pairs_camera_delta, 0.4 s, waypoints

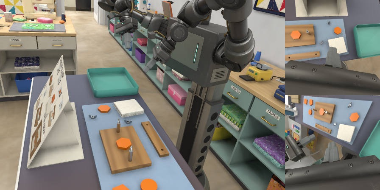R -70 -233 1057, 7 99 -9, -74 11 66, 0. L 16 -113 974, -63 69 37, -2 -49 87, 0. Base. Camera 628, 10 -87 -47

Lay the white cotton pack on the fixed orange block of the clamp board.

R: position x=-33 y=+89 z=+42 rotation rx=-1.7 ry=+18.7 rz=-1.5 grip=+1 | L: position x=-11 y=+105 z=+56 rotation rx=+0.6 ry=-1.7 rz=-10.1 | base forward=+0 left=+0 turn_left=+0.0
